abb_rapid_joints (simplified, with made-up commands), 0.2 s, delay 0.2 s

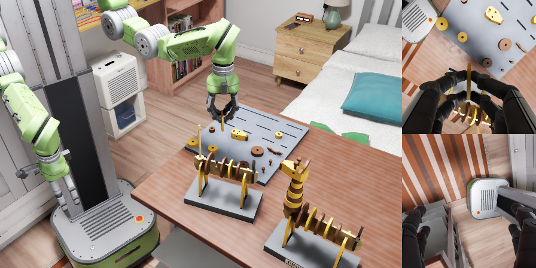R joints 2 -34 93 30 135 127 -47, 387 -195 93, -23 0 -97, -97 1 23, 126, tips 18 -74 147, 18 74 147, -18 74 147, -18 -74 147. L joints 8 16 54 44 63 -153 -71, 577 285 229, 0 0 -100, 60 80 0, 0, tips 18 7 146, 18 -8 146, -18 -8 146, -18 7 146. Torso joints 804. Base. Camera 1234 -314 855, -62 48 -62, 63 77 -3
T_ROB_R: MoveAbsJ [2.0,-34.3,93.1,29.6,135.0,127.5,-47.1], v10, fine, tool0;
T_ROB_R: g_MoveTo 126.1;
T_ROB_R: Set_thumb [18.4,-73.9,146.6];
T_ROB_R: Set_index [18.4,73.7,146.7];
T_ROB_R: Set_middle [-18.4,73.7,146.7];
T_ROB_R: Set_ring [-18.4,-73.7,146.6];
T_ROB_L: MoveAbsJ [8.0,16.0,54.2,44.3,63.4,-152.7,-71.3], v10, fine, tool0;
T_ROB_L: g_MoveTo 0.0;
T_ROB_L: Set_thumb [18.3,7.0,145.9];
T_ROB_L: Set_index [18.4,-8.0,146.3];
T_ROB_L: Set_middle [-18.4,-7.8,146.0];
T_ROB_L: Set_ring [-18.4,7.2,146.0];
Set_torso [803.6];
Set_base [0.0,0.0,0.0];

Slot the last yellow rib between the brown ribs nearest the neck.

T_ROB_R: MoveAbsJ [2.0,-34.4,93.2,29.6,135.0,127.5,-47.1], v10, fine, tool0;
T_ROB_R: Set_thumb [18.4,-73.8,146.7];
T_ROB_R: Set_index [18.4,73.6,146.7];
T_ROB_R: Set_middle [-18.4,73.6,146.7];
T_ROB_R: Set_ring [-18.4,-73.2,147.2];
T_ROB_L: MoveAbsJ [1.4,32.5,43.9,38.0,62.9,-151.8,-82.5], v400, fine, tool0;
T_ROB_L: Set_thumb [18.3,-16.2,131.7];
T_ROB_L: Set_index [18.4,25.2,124.2];
T_ROB_L: Set_middle [-18.4,24.8,124.2];
T_ROB_L: Set_ring [-18.4,-25.3,124.3];
Set_base [0.2,0.0,0.0];
